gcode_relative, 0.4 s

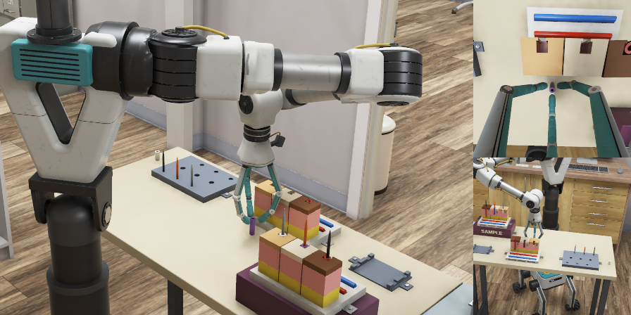R 332 -302 48, 0 0 -100, -89 -46 0, 24, tips 0 -18 200, 16 10 199, -15 9 200. Base. Camera -1150 -524 902, 89 16 -42, 19 -98 3

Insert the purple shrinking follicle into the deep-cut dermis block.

G91 G1 X-0.1 Y0.0 Z-0.8 A0.0 B0.0 C0.0 S8.1
M100 (thumb) 0.0 6.4 0.0
M100 (index) -4.8 -2.5 0.0
M100 (middle) 5.7 -2.5 0.0
